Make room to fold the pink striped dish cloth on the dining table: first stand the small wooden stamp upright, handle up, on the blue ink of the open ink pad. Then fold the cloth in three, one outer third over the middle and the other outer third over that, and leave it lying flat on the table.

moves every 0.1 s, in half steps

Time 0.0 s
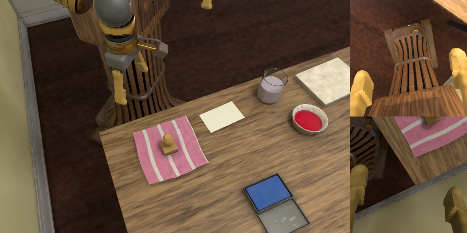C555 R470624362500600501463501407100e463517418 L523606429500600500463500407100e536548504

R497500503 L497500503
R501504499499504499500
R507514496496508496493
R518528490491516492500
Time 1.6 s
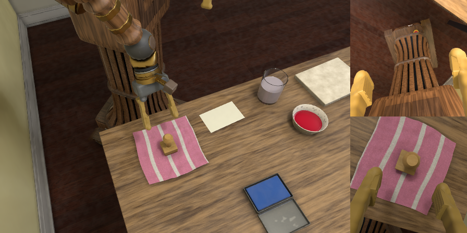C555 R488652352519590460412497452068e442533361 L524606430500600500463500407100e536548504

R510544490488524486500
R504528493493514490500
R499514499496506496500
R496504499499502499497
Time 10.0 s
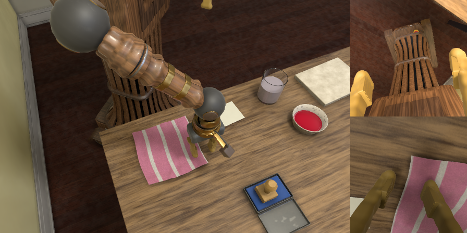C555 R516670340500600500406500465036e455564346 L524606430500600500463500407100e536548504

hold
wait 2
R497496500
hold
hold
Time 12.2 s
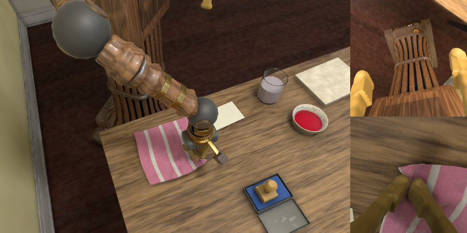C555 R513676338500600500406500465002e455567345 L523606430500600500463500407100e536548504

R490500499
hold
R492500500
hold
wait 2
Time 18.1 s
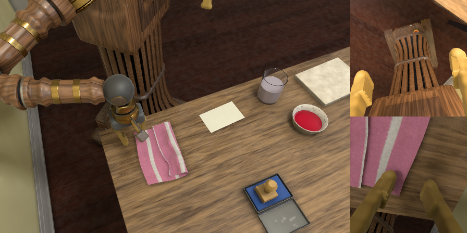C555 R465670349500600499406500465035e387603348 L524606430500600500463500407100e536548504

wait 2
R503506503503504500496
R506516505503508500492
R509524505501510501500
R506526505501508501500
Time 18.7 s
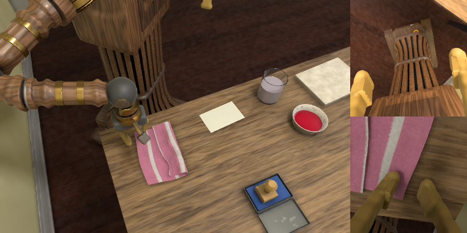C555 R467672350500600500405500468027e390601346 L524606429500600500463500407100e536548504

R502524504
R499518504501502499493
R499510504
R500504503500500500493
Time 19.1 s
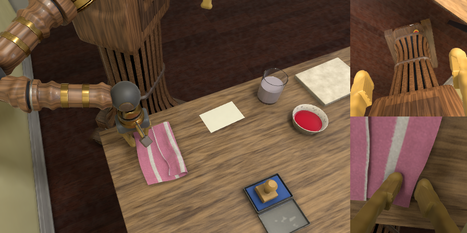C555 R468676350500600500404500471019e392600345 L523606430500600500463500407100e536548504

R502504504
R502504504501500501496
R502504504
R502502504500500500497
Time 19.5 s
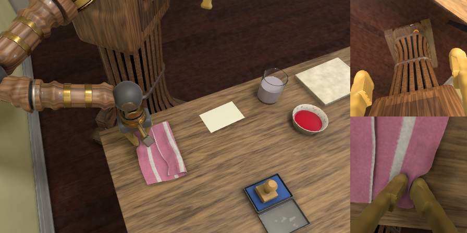C555 R469676351500600501404500471007e394598344 L523606430500600500463500407100e536548504

R503502503
R502500504
R502500504
hold
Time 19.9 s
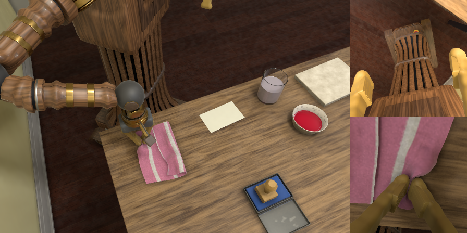C555 R470676351500600500404500471002e396597343 L523606430500600500463500407100e536548504

hold
hold
R496500502
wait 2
R499494501500500503500
R503486500499500507500
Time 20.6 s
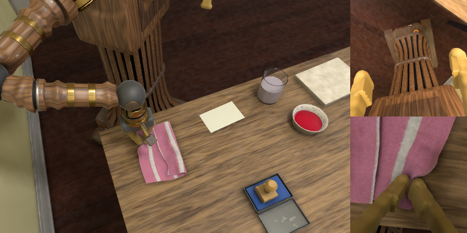C555 R471676351500600500404500471002e397597343 L523606430500600500463500407100e536548504

R507480498496500513500
R510476498495500517500
R513474501494498524500
R517472502492500529500
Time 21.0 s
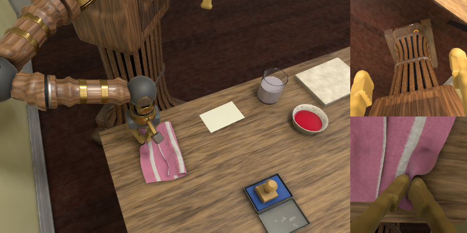C555 R473672351489599497405489471002e407590339 L523606430500600500463500407100e536548504

R524474503491500533500
R526476505488500536500
R529480508488498536500
R530482509488498536500
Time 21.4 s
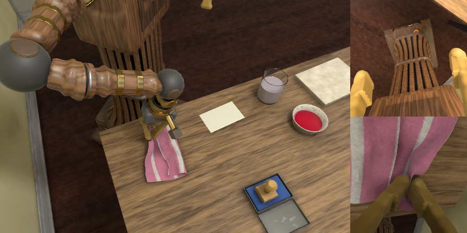C555 R478668351468594491410467472002e430579337 L524606429500600500463500407100e536548504

R531486510488500536500
R531490510488500536500
R533494512488500536500
R532500513488500536500
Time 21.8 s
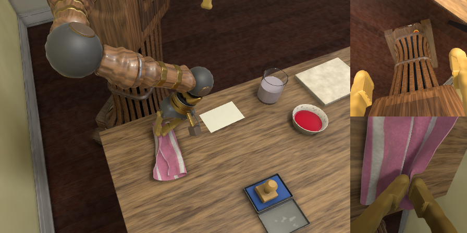C555 R485667353447584484420445475002e453575342 L524606430500600500463500407100e536548504

R534506516490500534500
R533510517491500530500
R529516519
R522520518
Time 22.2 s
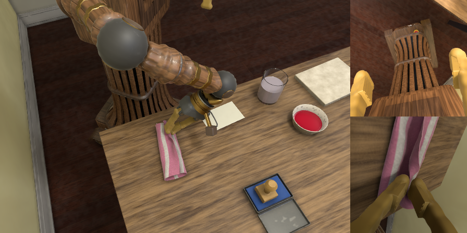C555 R492669356433571480432430479002e471579350 L524606430500600500463500407100e536548504

R512514511
hold
hold
hold
hold
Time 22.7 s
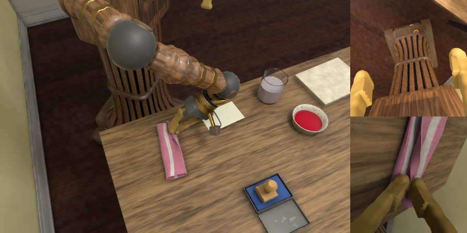C555 R493671357433571480432430479002e473581352 L524606430500600500463500407100e536548504

hold
R494498500499500501500
hold
hold
hold
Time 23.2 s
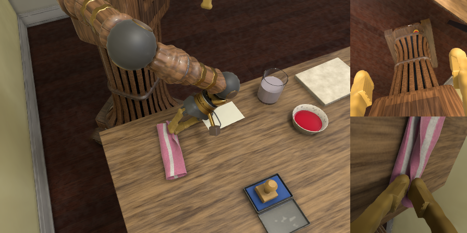C555 R493671357432571480433429479002e473581352 L524606430500600500463500407100e536548504

R493496499500500500507
R491492497500500500513
R490490499
R490492499
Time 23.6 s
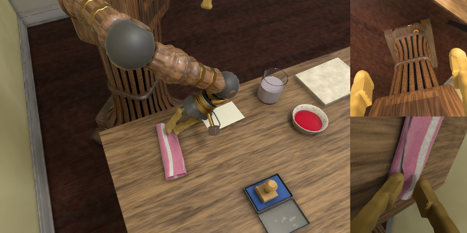C555 R492670357432571480433429479015e472580351 L524606430500600500463500407100e536548504

R494494500501500496500
R497496500502500489500
R501496501506500479500
R503498503508500471500
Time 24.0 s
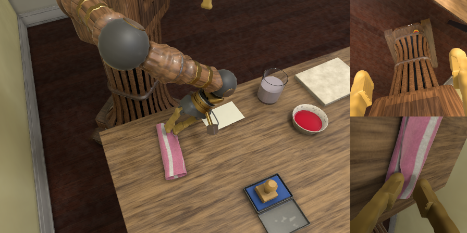C555 R492669357437575481428434478015e469578349 L524606430500600500463500407100e536548504

R506500503510500466500
R507500504511500461500
R507502504513500460500
R509506505513500460500
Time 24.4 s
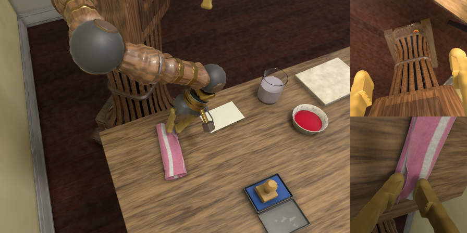C555 R494670357456589487415454474015e458576344 L524606430500600500463500407100e536548504

R510510504513500460500
R511514505511500461500
R510516504511500461500
R509516505510500466500
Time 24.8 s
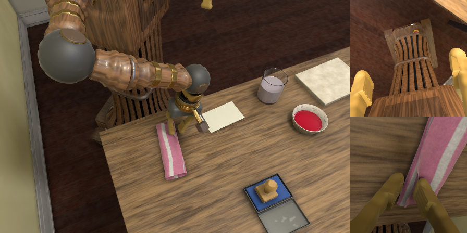C555 R497672358479598494407478471015e445578340 L524606430500600500463500407100e536548504

R504512504509500473500
R503508503506500481500
R500504503
R499498501501500496500
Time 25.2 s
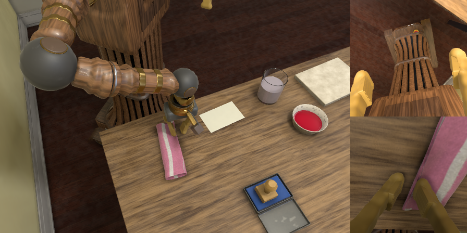C555 R498675358493600498405493470015e438580338 L523606430500600500463500407100e536548504

R500484503500500497500
R504466504501500496534
R511436505503502494500
R519410506503502491540
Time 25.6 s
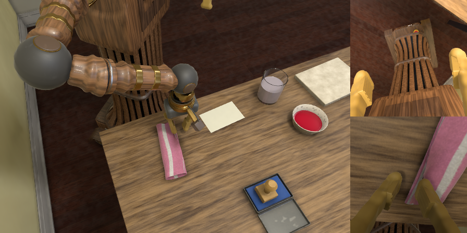C555 R500669359496600499405496471028e436579338 L524606429500600500463500407100e536548504

R519394506503500491540
R516394507503500494540
R511412505501500499533
R507436504500500500500
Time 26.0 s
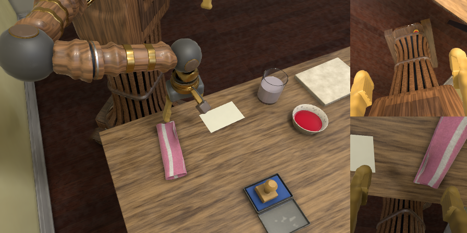C555 R503651360500600501404500471100e431574338 L523606430500600500463500407100e536548504

R503464503
hold
R496496502
hold
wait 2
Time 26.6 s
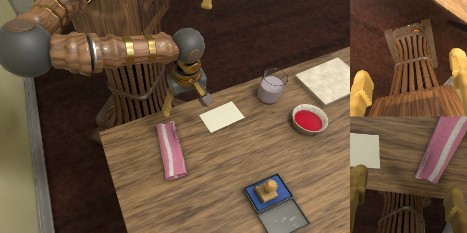C555 R504647360500600501404500471100e431572339 L524606430500600500463500407100e536548504

hold
R494500500
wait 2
R496498502
hold
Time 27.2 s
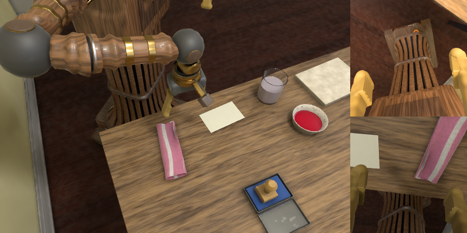C555 R504647360500600501404500471100e431572339 L524606430500600500463500407100e536548504

hold
hold
hold
hold
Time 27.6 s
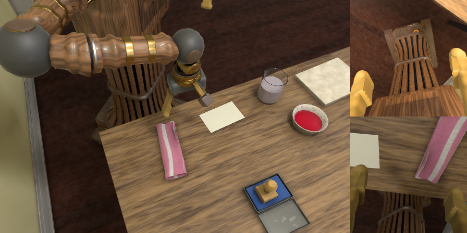C555 R504647360500600501404500471100e431572339 L524606430500600500463500407100e536548504

done
